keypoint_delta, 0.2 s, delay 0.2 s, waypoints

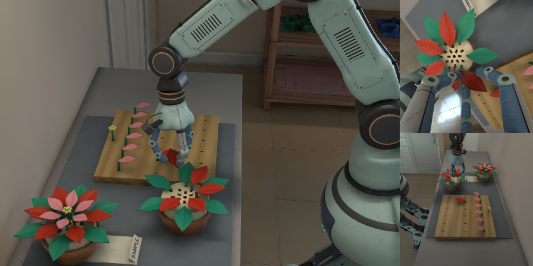R -38 808 1016, 7 98 -16, -40 17 90, 34, tips 0 -19 147, 26 15 148, -23 12 147. Base. Camera 976, 1 59 81, 100 -2 0

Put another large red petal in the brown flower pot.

R500513494500501512506497486t500499500i497499500m503499499 B499500500
